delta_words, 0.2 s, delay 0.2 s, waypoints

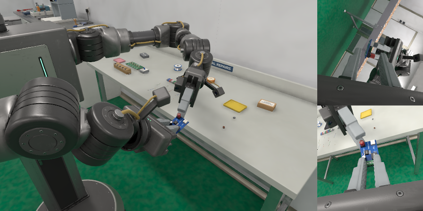R 18 301 379, 52 50 69, 72 19 -67, 14. L 52 300 437, -36 28 -89, 9 -94 -33, 32. Camera 538, -1 54 84, 100 2 0

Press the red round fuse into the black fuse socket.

R right 0 tipaway 2 tipleft 1 close 14 L left 3 down 2 near 7 tipnear 2 cw 2 tipright 2
